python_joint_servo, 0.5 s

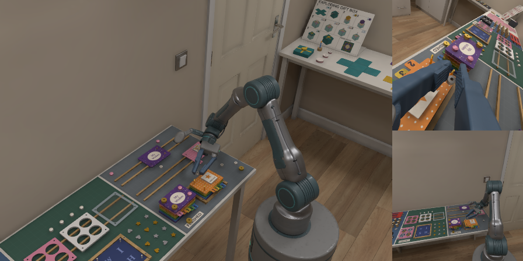R joints 35 33 114 52 83 20, 456 -59 900, 7 89 -44, 99 -1 13, 13. Torso joints 58. Base. Camera 90 1227 2148, 22 -76 -61, -95 -31 4
arm.servo_j([0.603, 0.577, 1.984, 0.900, 1.444, 0.349])
arm.gripper.move(0.013)
torso.move(0.058)
base.move(0.000, 0.000, 0.000)

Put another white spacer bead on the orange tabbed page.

arm.servo_j([0.554, 0.561, 2.027, 0.953, 1.411, 0.326])
arm.gripper.move(0.010)
